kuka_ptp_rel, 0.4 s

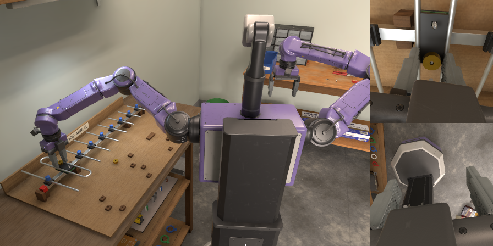R joints 151 51 60 117 -12 -114 95, 381 -188 300, 0 0 -100, 0 -100 0, 94. L joints 125 43 -87 82 82 -81 148, 103 755 92, 0 0 -100, -89 45 0, 34. Torso joints 645. Base. Camera -814 158 859, 85 6 -52, 7 -100 -1

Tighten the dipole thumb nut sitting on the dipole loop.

R: PTP_REL {A1 -0.05, A2 -0.09, A3 0.00, A4 -0.14, A5 0.04, A6 -0.03, A7 -0.04}
L: PTP_REL {A1 1.15, A2 0.09, A3 0.17, A4 -0.28, A5 -1.82, A6 0.78, A7 -32.30}
L: GRIP(17.9)
